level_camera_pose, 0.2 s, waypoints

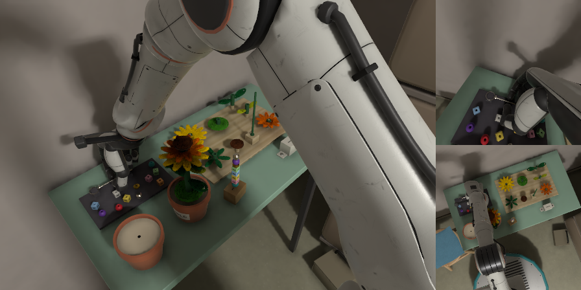R -283 602 523, -11 97 -23, -56 13 82, 3, tips 24 48 155, 26 84 156, 9 62 105, -14 57 94, -30 56 84. Base. Camera 1368, -1 67 74, 100 2 0
R429650381489597477444513582003t500500500i500500500m500500500r500500500l500500500 B500500500

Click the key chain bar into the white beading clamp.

R429650380489597477444513582004t501500499i499502501
